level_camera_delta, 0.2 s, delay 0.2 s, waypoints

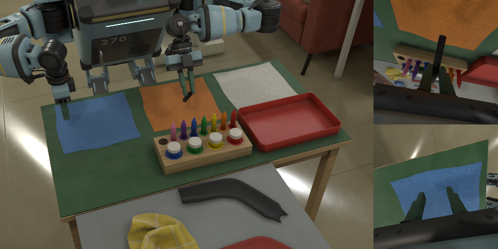R -378 900 1071, 0 100 0, -34 0 94, 46. L 18 848 1113, 18 82 -54, 94 1 33, 15. Base. Camera 1731, 1 67 75, 100 -1 0

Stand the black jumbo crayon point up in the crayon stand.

R499500500 L486495479483501494495 B500500500
